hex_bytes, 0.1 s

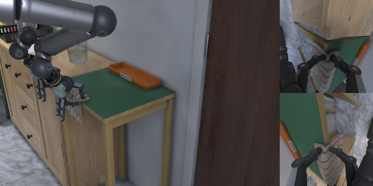R -260 581 1133, 43 79 44, -66 60 -44, 19, tips 0 -22 145, 23 103 128, 0 15 146, -23 102 129. L -397 581 1306, 53 79 31, 59 -60 54, 11, tips 0 19 143, 23 -100 131, 0 -9 144, -23 -98 133. Base. Camera 589, 0 44 90, 100 0 0

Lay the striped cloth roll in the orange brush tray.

800800800800800800E208008008008008008008008008008008008008028047F8800800800FFF8007EE80080081A81580080D80180081D818800800800
